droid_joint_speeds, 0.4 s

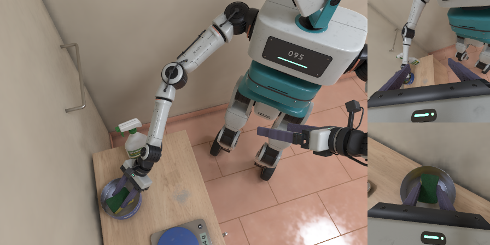R joints 63 27 -88 40 -142 35 65, 741 -381 37, 65 -25 -72, -36 -93 0, 50. L joints 71 36 -42 101 116 -92 109, 396 39 424, -22 -73 -65, -70 58 -42, 128. Torso joints 384. Camera 865 -33 1089, -46 -24 -86, -47 88 1

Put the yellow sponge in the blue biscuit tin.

[0.00, -0.02, 0.00, -0.05, 0.01, -0.02, -0.02, 0.41, 0.00, 0.00, 0.00, 0.00, 0.00, 0.00, 0.00, 0.00, 0.000]
